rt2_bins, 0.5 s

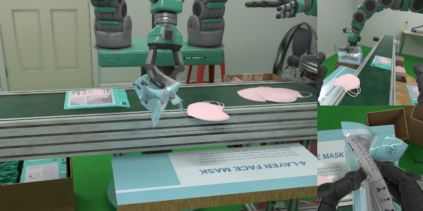R 831 -109 927, 34 -7 -94, -2 -100 7, 1, tips 0 -11 144, 12 6 146, -12 9 145. L 577 257 1088, 30 -95 -7, -95 -30 6, 126, tips 0 75 145, 12 -74 147, -12 -74 147. Camera 1744 -261 1219, -92 14 -36, 15 99 2

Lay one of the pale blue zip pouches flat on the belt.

0 57 129 129 127 128 144 255 128 132 126 128 125 126 128 125 127 128 128 128 128 128 128 0 128 128 128 128 128 128 128 128 128
